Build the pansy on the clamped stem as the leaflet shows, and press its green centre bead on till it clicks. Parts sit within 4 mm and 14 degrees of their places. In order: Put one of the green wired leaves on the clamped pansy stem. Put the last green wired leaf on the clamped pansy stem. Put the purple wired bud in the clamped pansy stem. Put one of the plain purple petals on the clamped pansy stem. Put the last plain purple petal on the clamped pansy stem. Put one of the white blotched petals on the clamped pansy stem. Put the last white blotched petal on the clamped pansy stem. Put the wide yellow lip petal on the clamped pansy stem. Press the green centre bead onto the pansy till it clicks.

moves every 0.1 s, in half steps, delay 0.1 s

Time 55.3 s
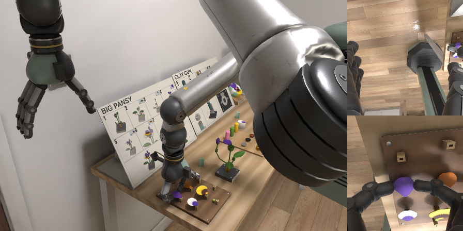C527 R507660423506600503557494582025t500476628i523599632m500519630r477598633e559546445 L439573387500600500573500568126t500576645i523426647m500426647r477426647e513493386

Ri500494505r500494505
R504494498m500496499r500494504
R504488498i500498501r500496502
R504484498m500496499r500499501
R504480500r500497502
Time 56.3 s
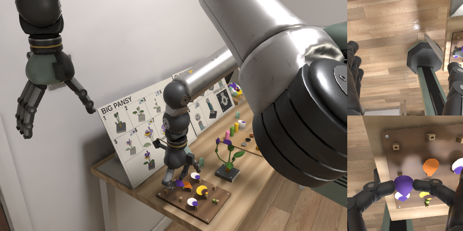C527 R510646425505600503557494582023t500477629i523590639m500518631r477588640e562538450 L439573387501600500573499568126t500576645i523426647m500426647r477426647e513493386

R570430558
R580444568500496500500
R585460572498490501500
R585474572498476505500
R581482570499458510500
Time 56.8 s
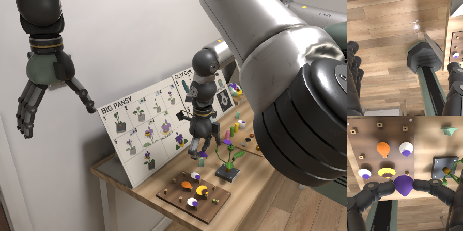C527 R529631442504600503552496585023t500477629i523590639m500518631r477587640e582524467 L439573388501600500573500568126t500576645i523426647m500426647r477426647e513493386

R574490560499448510500e603476544
R563496550499446512500e595482533
R548500538501454511500
R535504527503462510500
R520506516502472508500
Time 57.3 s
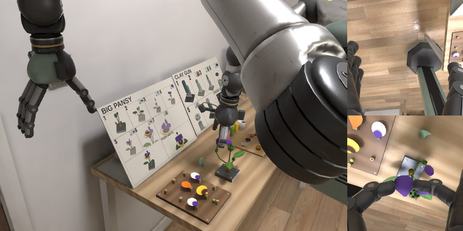C527 R546629457492600502510499599022t500477629i523590639m500518631r477587640e609519478 L440573388500600500573500568126t500576645i523426647m500426647r477426647e513492386

R512506509502484504500
R506504503501492502500
R504502498500498500500
hold
R501498497
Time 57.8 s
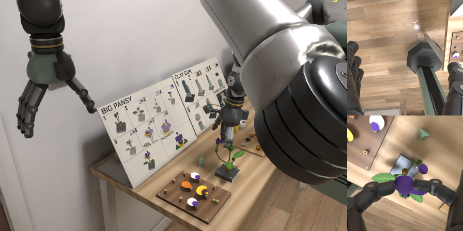C527 R548631459488599501499498600022t500477629i523590639m500518631r477587640e616520480 L440573388500600500573500568126t500576645i523426647m500426647r477426647e513492386

hold
hold
R499498498
R498498496
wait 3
R500500500500498500500
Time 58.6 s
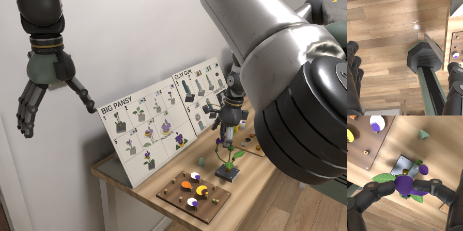C527 R548631458489599501499498600022t500477629i523590639m500518631r477587640e615520480 L440573388500600500573500568126t500576645i523426647m500426647r477426647e513492386

R500504500
R502506499
R502504499
R501504497
R501504497
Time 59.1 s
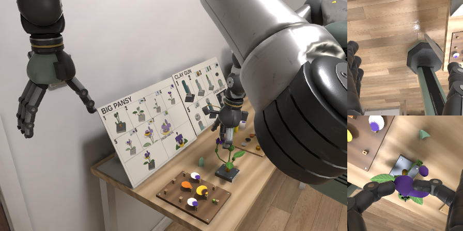C527 R548632459489599501498499600022t500477629i523590639m500518631r477587640e615520480 L440573388500600500573500568126t500576645i523426647m500426647r477426647e513492386

R501504497
R499504498
hold
R501500497
hold
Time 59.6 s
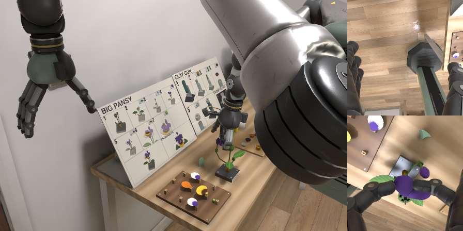C527 R548634459489599501498499600022t500477629i523590639m500518631r477587640e614521480 L440573388500600500573500568126t500576645i523426647m500426647r477426647e513492386

hold
R501500497t500501500i500502499m500498499
R502504499t500499500i500501500m500499500
Rm500501500
R501502497
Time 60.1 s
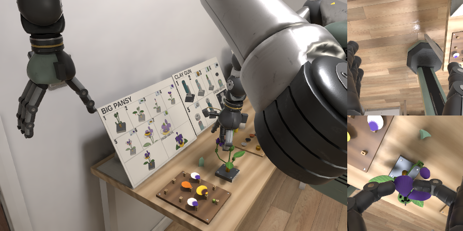C527 R548634459489599501498499600023t500477629i523591639m500518631r477587640e614522480 L440573388500600500573500568126t500576645i523426647m500426647r477426647e513492386

Rt500498500m500502500
Rm500502500
Rt500495500i500507495m500507500r500507495
R501492497t500494500i500509493m500508499r500510493
R499480498t500496500i500507495r500510493
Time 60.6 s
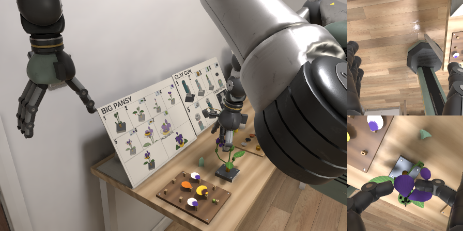C527 R548635459489599501498499600030t500474629i523592638m500522631r477590638e614522480 L440573388500600500573500568126t500576645i523426647m500426647r477426647e513492386

R494470497500504500500i500504496m500504500r500507495
R467470490499524498500i500504497r500505496
R438476481499546498500i500506494r500504497
R413488470497558499500r500504497
R400498466497562499500i500504497
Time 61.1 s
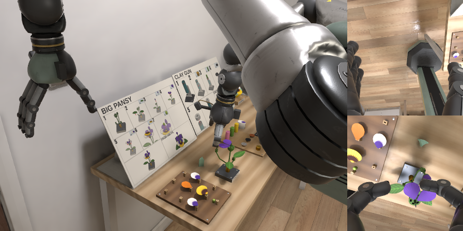C527 R538628456490599503522499598038t500471629i523599632m500527631r477601631e608520478 L440572388500600500573500568126t500576645i523426647m500426647r477426647e513492386

R398508462497566499500
R405518463498568501500e396532452
R433542464499568503500
R466566471501564502500
R508580482501546502500
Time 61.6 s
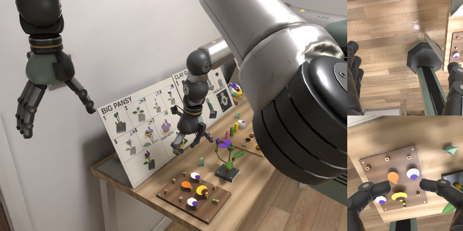C527 R515636447494600506575501566039t500471629i523603629m500527631r477603629e582528468 L439573387500600500573500568126t500576645i523426647m500426647r477426647e513492386

R537578493502526504500
R546566498501512502500
R542550498
R530534500501502502500
R518520499
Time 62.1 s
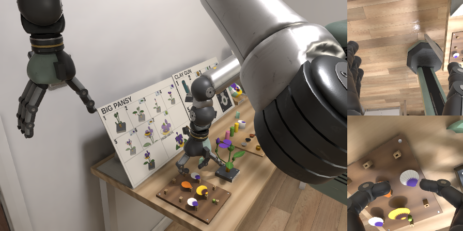C527 R523654445494600507586501551039t500471629i523603629m500527631r477603629e582541468 L440573388500600500573500568126t500576645i523426647m500426647r477426647e513492386

R511510499
hold
hold
hold
R502502499
R502506499497498499500
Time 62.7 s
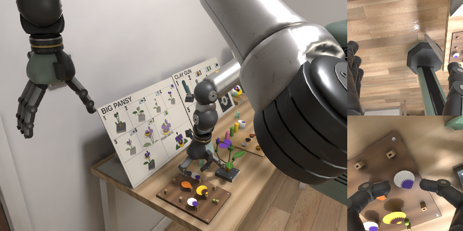C527 R524656445494599508586502550039t500471629i523603629m500527631r477603629e584543469 L439573388500600500573500568126t500576645i523426647m500426647r477426647e513492386

R502510499
R502512499
R501512497
hold
R502502499
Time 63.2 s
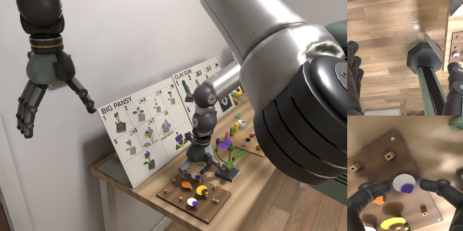C527 R524659445494600506586502551039t500471629i523603629m500527631r477603629e583545468 L439573388500600500573500568126t500576645i523426647m500426647r477426647e513492386

hold
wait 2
Rt500504500m500496500
Rt500505500m500495500
Rt500505500m500495500
Rm500495500
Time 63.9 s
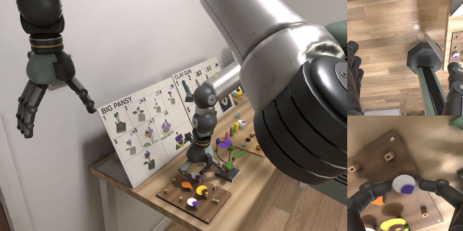C527 R524659445494600506586502551034t500473629i523603629m500525631r477603629e583545468 L439573388500600500573500568126t500576645i523426647m500426647r477426647e513492386

Rt500503500m500495500
Rt500498499m500499499
Rt500500499i500497502m500497498r500496503
Ri500495505m500497498r500494505
Rt500502499i500494505m500495498r500494505
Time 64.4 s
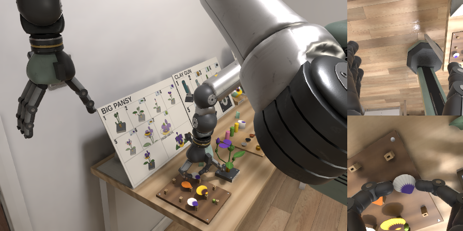C527 R524659445494600507586502551028t500475629i523602630m500521630r477602630e583545468 L439573388500600500573500568126t500576645i523426647m500426647r477426647e513492386

Rt500503499i500494505m500496499r500494505
Ri500494505r500494505
Ri500494504r500493505
Ri500496502r500495503
R502496499t500502500i500499501m500496499r500498501
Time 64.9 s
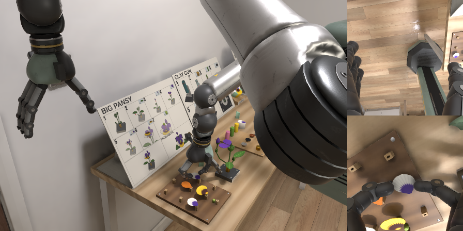C527 R524659445494600507586502551025t500476628i523593637m500519630r477593637e583545468 L440573388500600500573500568126t500576645i523426647m500426647r477426647e513492386

R502490499i500497502r500498501
R502484499i500496502r500497502
R501482497t500503499i500499500m500496499
R497472495i500499500
R493456488500502500500i500498501
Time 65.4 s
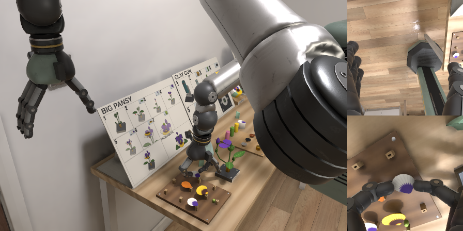C527 R524656445494600506586502551024t500476629i523588640m500518630r477588640e584544469 L439573388500600500573500568126t500576645i523426647m500426647r477426647e513492386

R490434481500510500500
R487410475499524498500
R499402485498544496500e495450498
R521416505496566497500e510448506 Le495504498
R541440525498580496500e526448513
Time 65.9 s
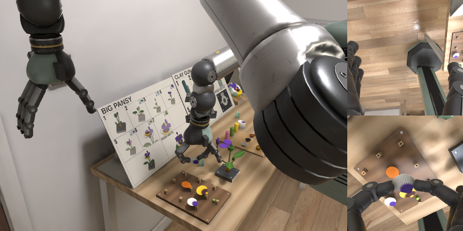C527 R522637441496600507594502534024t500476629i523586641m500518630r477587641e583533469 L439573388500600500573500568126t500576645i523426647m500426647r477426647e513493386

R556460540498586496500e533448514
R564478547500584496500e542460518
R569486551503584496500e547472520
R571492550503582496500e553488522
R572496552504582495500e548486517
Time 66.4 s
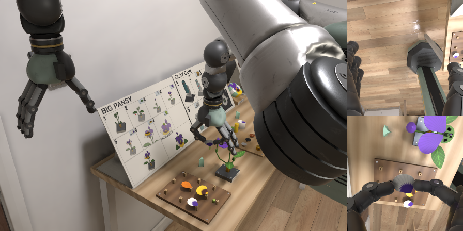C527 R537627452504600506590499457024t500476629i523586641m500518630r477587641e594521473 L440573388500600500573500568126t500576645i523426647m500426647r477426647e513493386

R569500547507580496500e544490515
R562500535507574496500e539502513
R554506521507564496500e534514513
R547510506507552496500e520514507
R536510494505536497500
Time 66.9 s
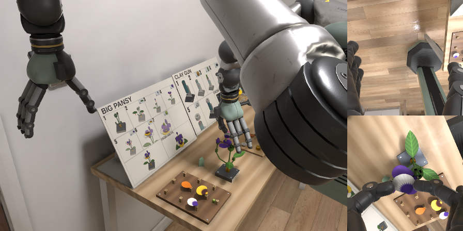C527 R554627463512599506539501408024t500476629i523586641m500518630r477587641e607520478 L440573388500600500573500568126t500576645i523426647m500426647r477426647e513493386

R525508487504520498500
R514506488
R505502493500502500500
hold
hold
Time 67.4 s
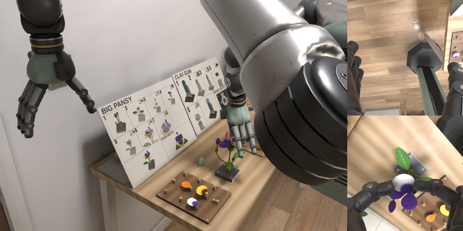C527 R560630462514599506522503403024t500476629i523586641m500518630r477587641e610522479 L440573388500600500573500568126t500576645i523426647m500426647r477426647e513493386

hold
R504502498504500503500
R504506498505500504500
R504506498
R502506499
R499506498
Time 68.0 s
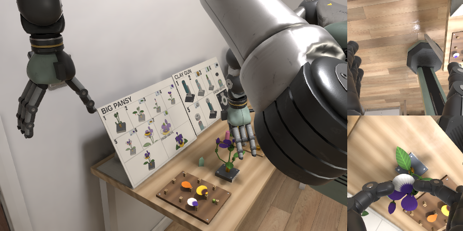C527 R561631462513599508522505403024t500476629i523586641m500518630r477587641e611523479 L440573388500600500573500568126t500576645i523426647m500426647r477426647e513493386

R499506498
R501506497
R502504499
R502502499
hold
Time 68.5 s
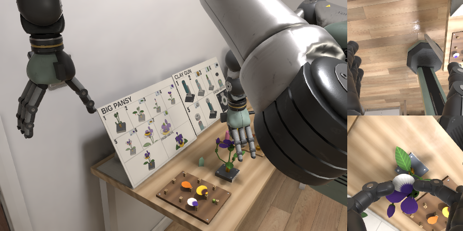C527 R560633462513599508522505403024t500476629i523586641m500518630r477587641e610524479 L440573388500600500573500568126t500576645i523426647m500426647r477426647e513493386

hold
R502500499t500502500m500497499
R502504499t500501500m500499500
Rt500499500m500501500
R501502497
Rt500498500m500501500
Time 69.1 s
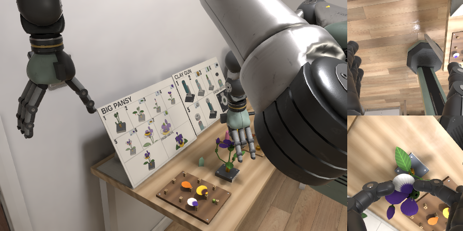C527 R560634462513599508522505403024t500476629i523586641m500519630r477587641e610525479 L440573388500600500573500568126t500576645i523426647m500426647r477426647e513493386

Rt500498500m500502500
Rt500496500m500504500
R501494497501500502500t500495500i500506496m500507500r500506496
R499480494t500497500i500510493r500511493
R492470486i500511493r500512491
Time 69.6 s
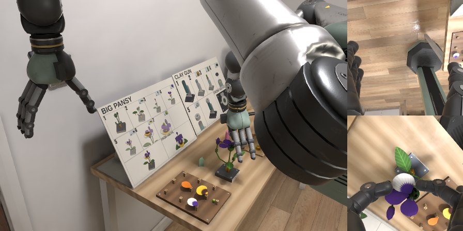C527 R560634462512599508522505403032t500473629i523587640m500523630r477588640e610525479 L440573388500600500573500568126t500576645i523426647m500426647r477426647e513493386

R469476460500504504500i500509494m500502500r500510493
R444488430500508509500i500507495r500506495
R429498411499510512500i500504496e426506477
R423506405499510512500r500502498
R422514403498510513500i500501499
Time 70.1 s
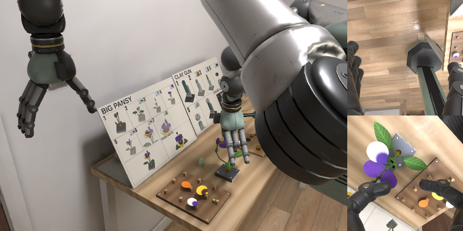C527 R549629448506600507516506402038t500471629i523601630m500527631r477601630e600523476 L440573388500600500573500568126t500576645i523426647m500426647r477426647e513493386

R424524402498510513500r500501499
R429534407498510513500i500503498
R432546412498510513500i500504496e424544452
R440558423497508511500i500502498e435550451
R451564440499506510500e453554460
